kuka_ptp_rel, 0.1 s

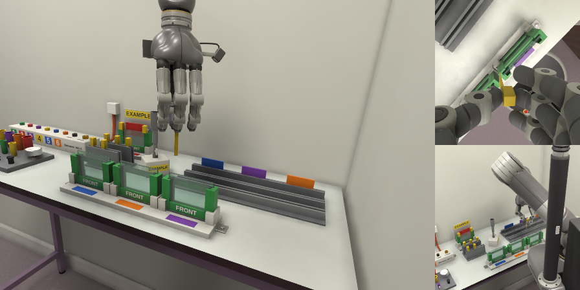R joints -72 43 -78 120 23 72 75, 480 59 215, -7 -9 -99, -55 -83 11, 10, tips 0 -17 175, 30 15 177, 0 16 178, -30 13 177. Torso joints 820. Camera 120 -325 328, 76 58 -30, 62 -78 7

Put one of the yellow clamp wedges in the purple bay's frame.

PTP_REL {A1 2.86, A2 1.88, A3 -1.08, A4 0.09, A5 1.00, A6 2.36, A7 4.32}
GRIP(0.0)
